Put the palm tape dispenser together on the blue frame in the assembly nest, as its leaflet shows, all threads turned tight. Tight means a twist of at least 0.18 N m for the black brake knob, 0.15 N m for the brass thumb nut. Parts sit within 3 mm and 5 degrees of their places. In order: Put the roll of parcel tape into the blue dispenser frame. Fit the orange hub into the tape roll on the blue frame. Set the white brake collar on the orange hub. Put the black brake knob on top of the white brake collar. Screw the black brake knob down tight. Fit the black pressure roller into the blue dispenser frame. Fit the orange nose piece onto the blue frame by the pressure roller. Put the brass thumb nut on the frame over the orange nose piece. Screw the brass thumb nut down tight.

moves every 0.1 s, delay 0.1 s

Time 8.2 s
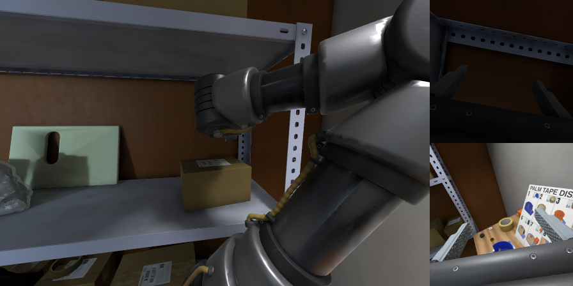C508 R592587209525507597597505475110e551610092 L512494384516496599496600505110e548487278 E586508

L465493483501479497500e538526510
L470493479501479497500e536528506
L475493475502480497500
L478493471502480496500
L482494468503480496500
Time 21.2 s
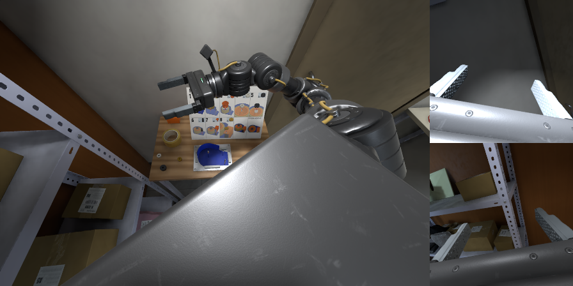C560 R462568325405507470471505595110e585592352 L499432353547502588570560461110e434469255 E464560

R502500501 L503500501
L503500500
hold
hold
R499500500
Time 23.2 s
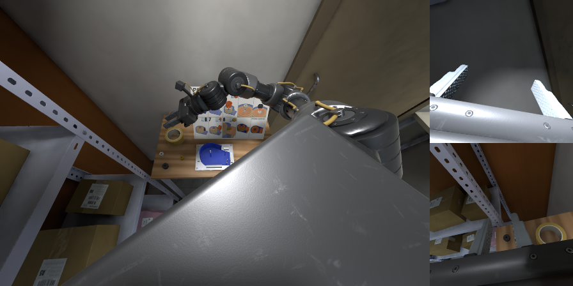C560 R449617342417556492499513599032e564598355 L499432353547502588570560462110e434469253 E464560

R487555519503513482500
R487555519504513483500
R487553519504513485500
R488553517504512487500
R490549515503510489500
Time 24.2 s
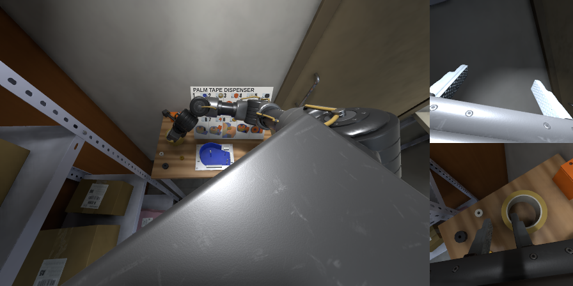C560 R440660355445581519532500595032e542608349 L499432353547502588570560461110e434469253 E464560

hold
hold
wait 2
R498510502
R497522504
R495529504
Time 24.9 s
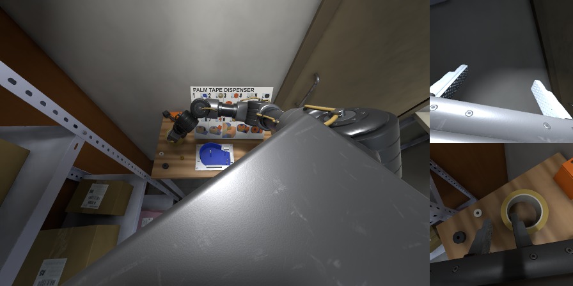C560 R439663356445581519532500595032e542610348 L499432353547502588570560461110e434469253 E464560

R493529505
R491526504
R491521503501500500500
R492515502
R495510502
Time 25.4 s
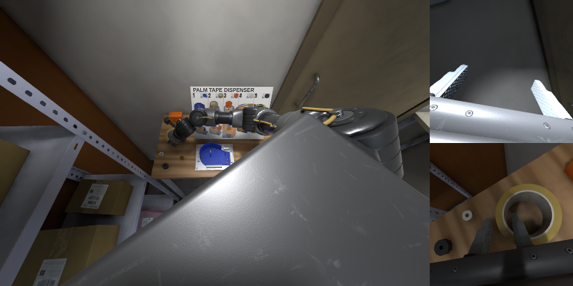C560 R435676358445581519532500595032e538614344 L499432353547502588570560461110e434469253 E464560

R497505501
hold
hold
R500499500500500500468
hold
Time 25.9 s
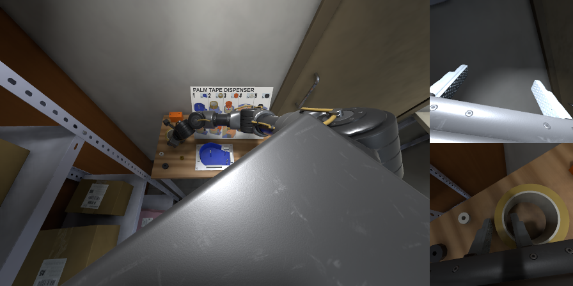C560 R434679358445581519532500595032e537614344 L499432353547502588570560461110e434469253 E464560

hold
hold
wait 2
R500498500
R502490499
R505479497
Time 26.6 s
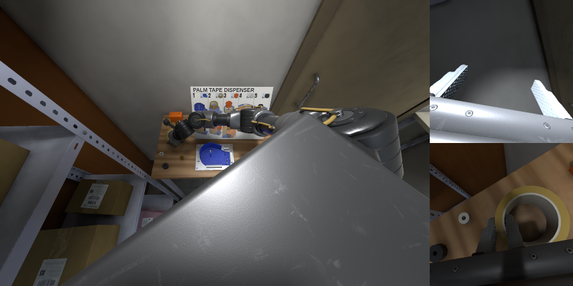C560 R434678358445581519532500595017e537614344 L499432353547502588570560461110e434469253 E464560

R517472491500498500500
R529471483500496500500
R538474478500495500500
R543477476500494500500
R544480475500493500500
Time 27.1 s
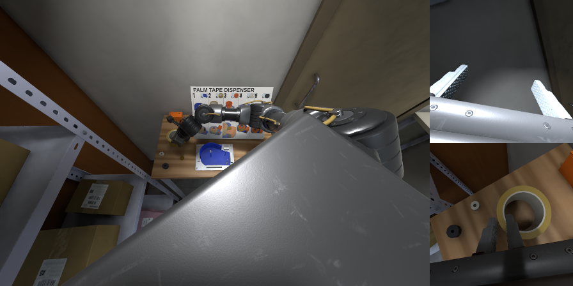C560 R445666353444581517528500596009e548611348 L499432353547502588570560461110e434469253 E464560

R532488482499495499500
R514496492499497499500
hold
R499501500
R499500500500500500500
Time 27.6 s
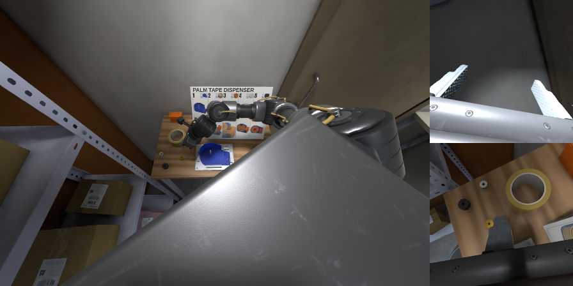C560 R457660345443581513521500598000e559608349 L499432353547502588570560461110e434469253 E464560

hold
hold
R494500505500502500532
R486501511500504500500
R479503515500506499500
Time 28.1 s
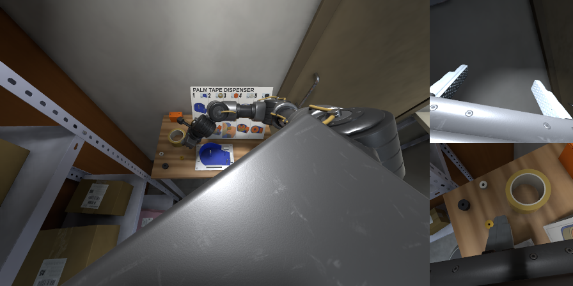C560 R455660347443581514523500597006e556608350 L499432353547502588570560461110e433469253 E464560

R478505516500507499500
R482506513500506499500
R488506509500504500500
R494506505
R498506502
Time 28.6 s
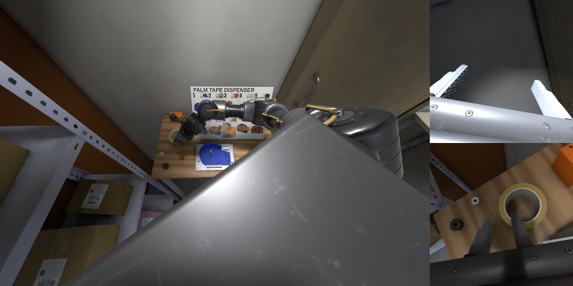C560 R447663354446582518532500595032e549609349 L499432353547502588570560461110e434469253 E464560

R499504500
hold
hold
hold
hold
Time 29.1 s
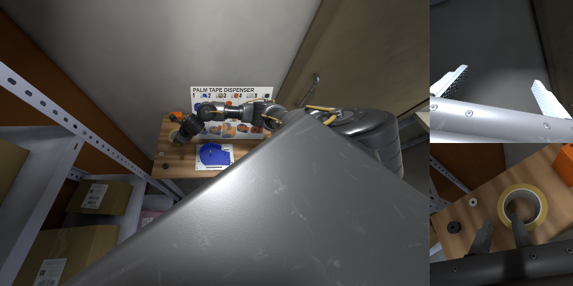C560 R446665354445582519532500595032e548610349 L499432353547502588570560461110e434469253 E464560

R496508501
R492517503
R489522504
R488521504
R489520503
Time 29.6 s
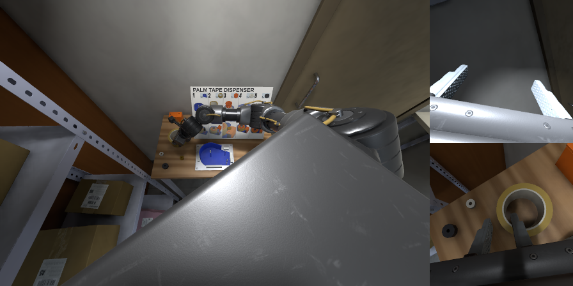C560 R443670355445582518532500595032e546611347 L499432353547502588570560461110e434469253 E464560

R491517503
R494512502
R496508501
R498505500
hold
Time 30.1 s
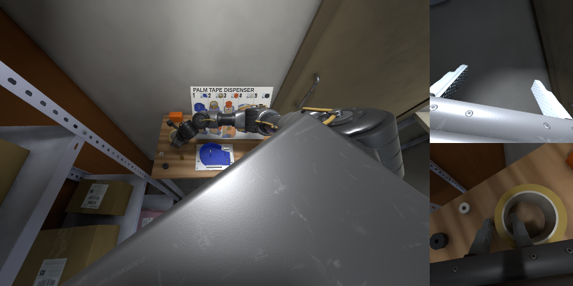C560 R439678356445582519532500595032e541614345 L499432353547502588570560461110e434469253 E464560

hold
R500500500500500500468
hold
hold
hold
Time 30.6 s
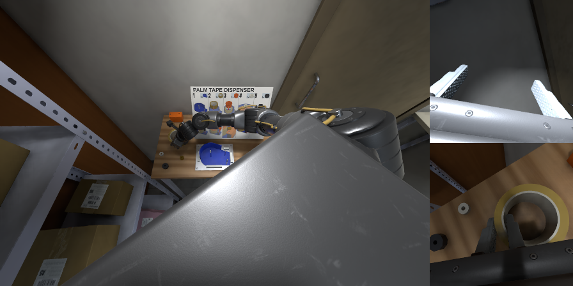C560 R439679356445582519532500595017e541614344 L499432353547502588570560461110e434469253 E464560

R500498500
R501489499
R503478498
R512469495500498500500
R523464490500496500500
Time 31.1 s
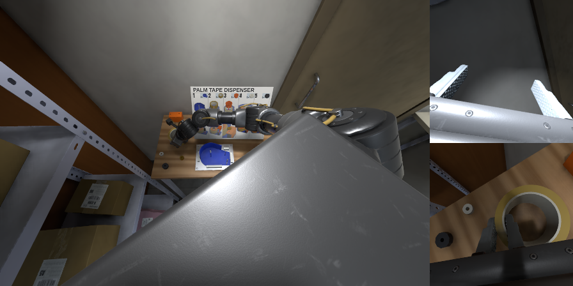C560 R441671355445582518531500595017e544612347 L499432353547502588570560461110e434469253 E464560

R533466485500495500500
R539473481500494500500
R543478478500493499500
R544481476500493499500
R543483475500493500500
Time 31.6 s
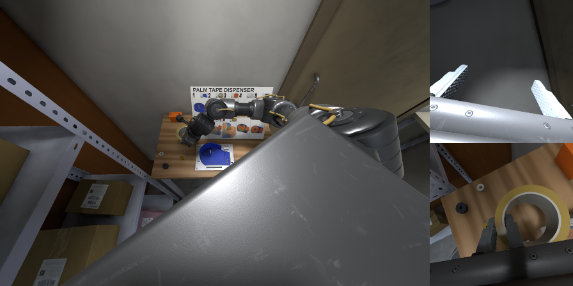C560 R460657345444582513522500598017e561605351 L499432353547502588570560461110e434469253 E464560

R544485473500493500500
R544486472500493500500
R544488472500493500500
R542492474500494500500
R538496476500495500500
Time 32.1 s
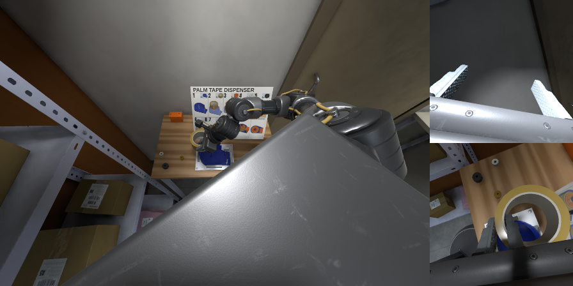C560 R483651331443582506510500599017e582599349 L499432353547502588570560461110e434469253 E464560

R528503482
R519509488500498500500
R509510495
R503509498
hold
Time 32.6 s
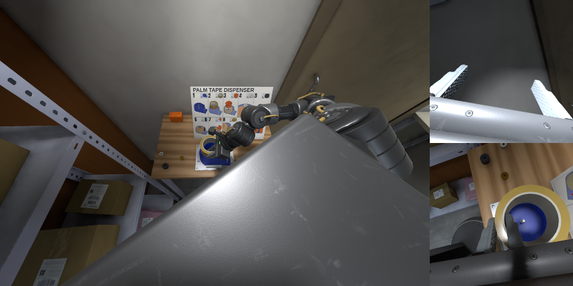C560 R491654326442582504507500600017e592598344 L499432353547502588570560461110e434469253 E464560

hold
hold
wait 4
R499499499
hold
hold
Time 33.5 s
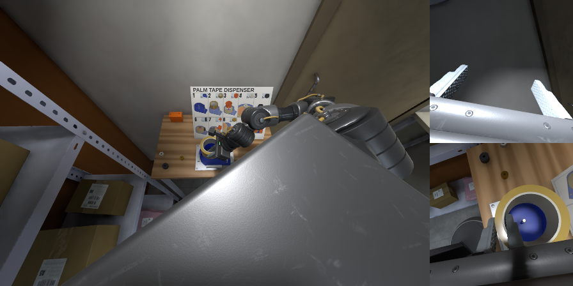C560 R491655326442582504507500600017e592599343 L499432353547502588570560461110e434469253 E464560

hold
R499502500
R498504500
R498505499
R499505499
R499512499
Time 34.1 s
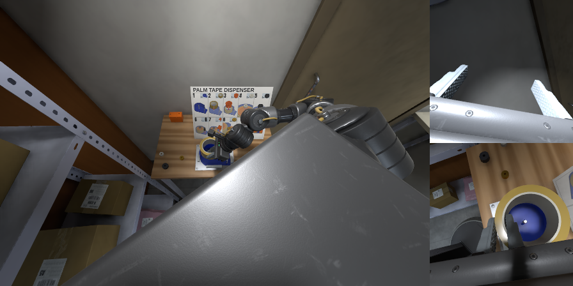C560 R490657325442582504507500600017e592601342 L499432353547502588570560461110e434469253 E464560

R500521500
R500527500
R501529500
R501527500
R500523500
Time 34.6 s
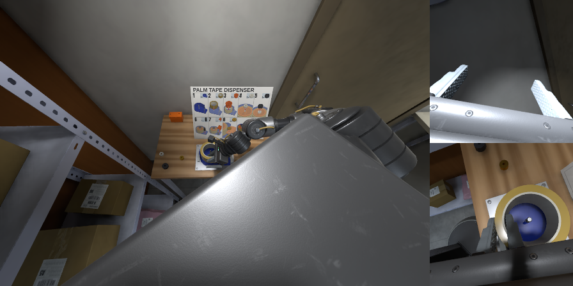C560 R490669325442582504507500600017e594606336 L499432353547502588570560461110e434469253 E464560

R500518500
R500511499
R500505499
hold
hold
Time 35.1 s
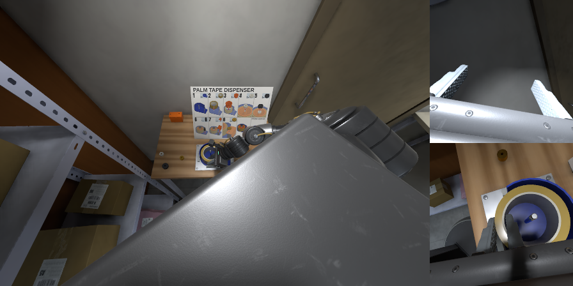C560 R490676325442582504507500600017e594610331 L499432353547502588570560461110e434469253 E464560

hold
R500499500500500499510
R500500500500500499508
R500500500500500500500
hold
R500494500
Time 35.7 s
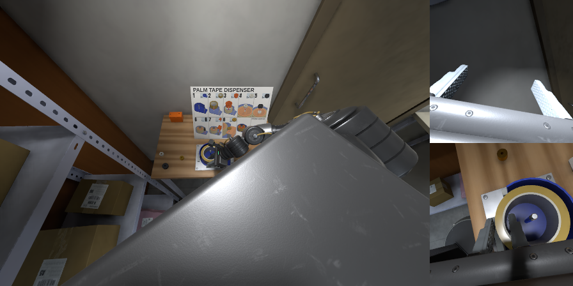C560 R490676326443582504507500600025e594609332 L499432353547502588570560461110e434469253 E464560

R500483500
R504472501500502500500
R513464502500504500500
R526467504500510499504
R541476507500518499500
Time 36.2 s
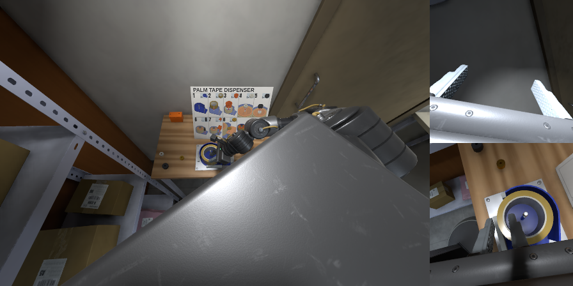C560 R496662326443582508514500599025e599601336 L499432353547502588570560461110e434469253 E464560

R551487509499525499500
R555495509499530498500
R556499510499533498500
R557501510499535498500
R557502511500536498500
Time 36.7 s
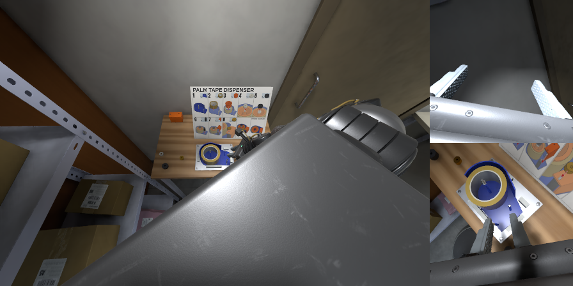C560 R523659331457584533562501579029e619588323 L499432353547502588570560461110e433469253 E464560

R558504510499537498500
R561506509499536497500
R561507509499534497500
R559509509499531498500e513494470
R555511509500527499500e509486490
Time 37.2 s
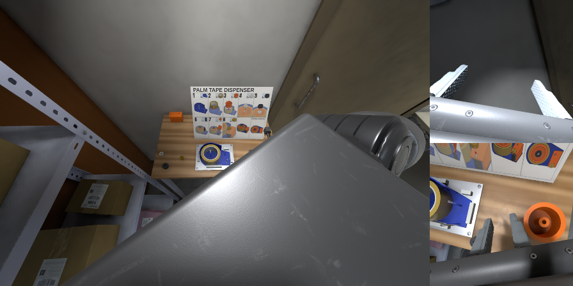C560 R553661335484586548596501530029e630586304 L499432353547502588570560461110e433469254 E464560

R545513508500522499500
R533514505500515499500
R521513503500509499500
R511511501
R504508500500501499500
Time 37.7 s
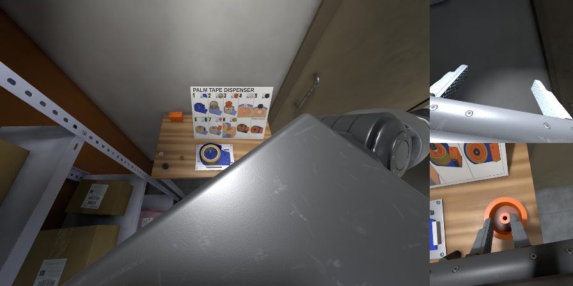C560 R568668336496587550600501506029e632580305 L499432353547502588570560461110e434469253 E464560

hold
hold
hold
R500507503
R500513506
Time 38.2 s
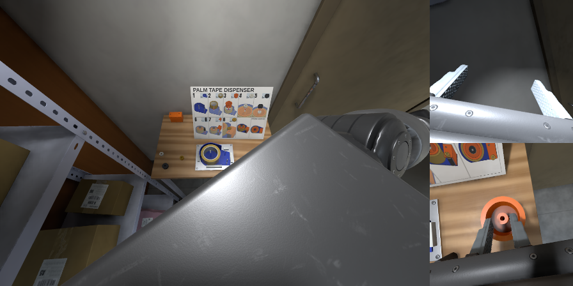C560 R568670337497587550600500506029e632581306 L499432353547502588570560461110e434469253 E464560

R500515507
R500513506
R500510504
R499507503500500500471
hold
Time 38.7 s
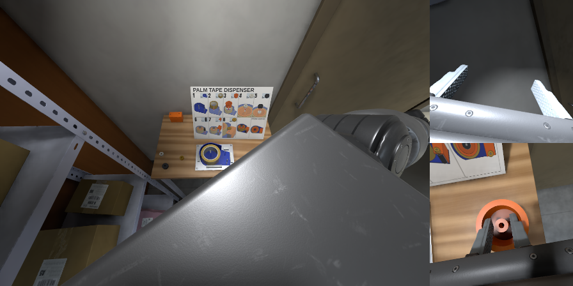C560 R568676340497587550600500506025e630583307 L499432353547502588570560461110e434469253 E464560

hold
hold
R500499500
R498490500500499500500
R494479501500498500500
R481472504500493500500
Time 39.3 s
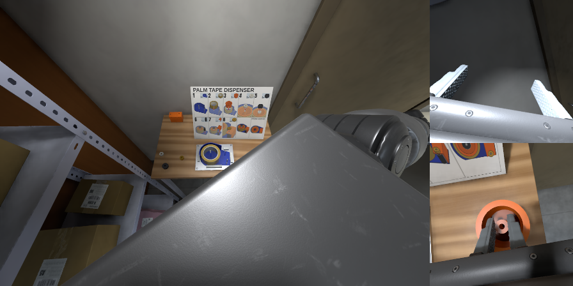C560 R567673340496587550600500507021e630581309 L499432353547502588570560461110e433469253 E464560

R466472507500488500500
R454476510500483500500
R449481510500481500500
R452485508499481500500
R457488505499482501500
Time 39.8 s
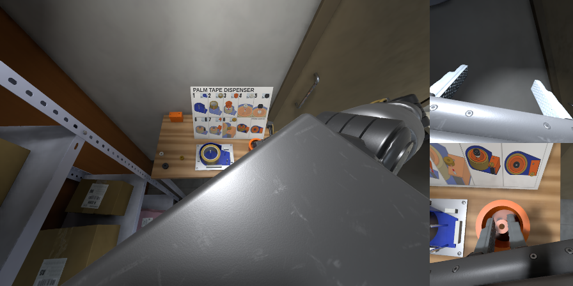C560 R550662344486586548596499529021e626579320 L499432353547502588570560462110e434469253 E464560

R460489504499482501500
R459489500499481500500
R456488499499480499500
R452487496499478499500
R449487494499478499500
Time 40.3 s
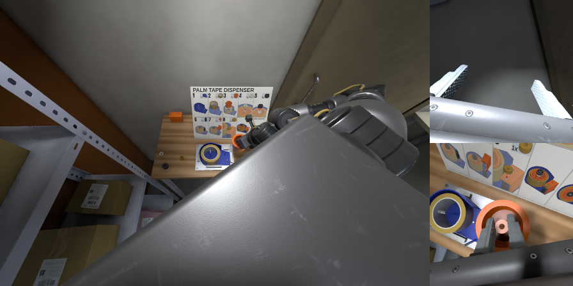C560 R527655346470586541581500559021e612583337 L499432353547502588570560462110e433469253 E464560

R448487490500479499500
R449487487500480500500e440507534
R451489485500482500500e442496533
R455494485499485500500e446491528
R466502489499489499500e463498515
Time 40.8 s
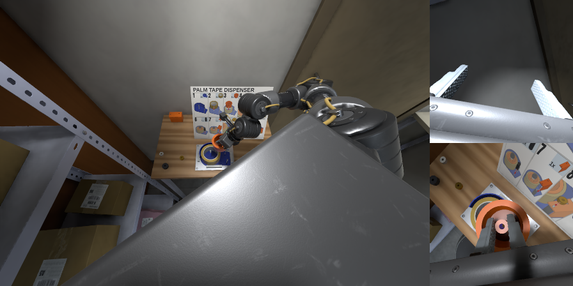C560 R499649340457586526552500585021e578588357 L499432353547502588570560461110e434469253 E464560

R478508493500493500500e483507502
R490510496
R498509498
R501505499500500500500
hold
